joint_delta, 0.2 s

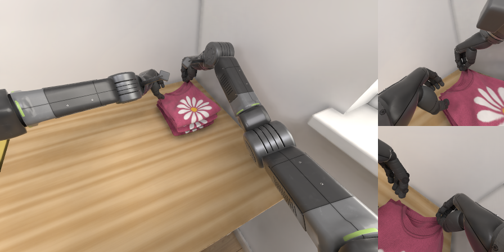R joints 77 8 -22 51 35 -63 -7, 779 -129 97, 21 14 -97, 91 34 25, 0, tips 15 47 122, 21 54 125, 3 54 125, -13 49 122, -28 51 109. L joints 103 20 -103 79 38 -39 95, 706 -18 102, 31 -39 -86, -94 1 -35, 35, tips 15 -22 124, 21 -71 126, 4 -71 125, -12 -73 122, -28 -74 109. Torso joints 178. Base. Camera 166 -16 478, 67 -14 -73, -18 -98 3

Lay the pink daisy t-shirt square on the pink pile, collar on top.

R497498504498501525492500t502512495i499489496m501495498r500500500l500500500 L509503494501516506479501t500500500i500499500m500499500r500500500l500499500 B500500500
